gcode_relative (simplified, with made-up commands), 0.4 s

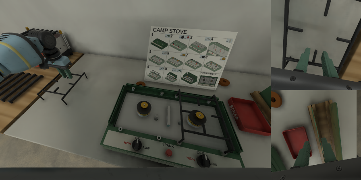R 464 -646 1050, 0 0 -100, -22 -98 0, 28. L 642 396 918, 0 -1 -100, 22 98 -1, 28. Base. Head 0 49. Camera 187 0 1320, 65 0 -76, 0 -100 0

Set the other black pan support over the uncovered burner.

T2 G91 G1 X-0.2 Y0.3 Z-4.5
